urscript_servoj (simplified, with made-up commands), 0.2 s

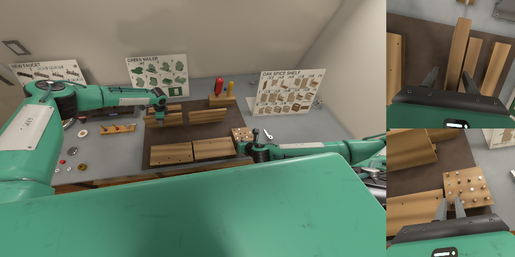R joints 37 71 -95 126 -12 -56 -80, 413 -335 71, 67 -1 -75, -2 -100 0, 20. L joints 82 18 -117 76 83 -66 -29, 631 122 81, 1 15 -99, 100 -3 1, 60. Torso joints 846. Base. Head -9 58. Camera 124 -12 762, 52 -8 -85, -15 -99 0
right: servoj([0.6405, 1.2451, -1.6617, 2.2032, -0.2152, -0.9837, -1.4029])
right: rq_move(210)
left: servoj([1.4226, 0.3172, -2.0463, 1.3290, 1.4567, -1.1578, -0.5017])
left: rq_move(116)
set_torso([0.846])
set_base([0.000, 0.000, 0.0000])
set_head([-0.1500, 1.0155])

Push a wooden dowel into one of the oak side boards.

right: servoj([0.6403, 1.2462, -1.6616, 2.2038, -0.2133, -0.9818, -1.4028])
right: rq_move(248)
left: servoj([1.4267, 0.3101, -2.0671, 1.3235, 1.4665, -1.1397, -0.5005])
set_torso([0.845])
set_base([0.000, 0.000, 0.0003])
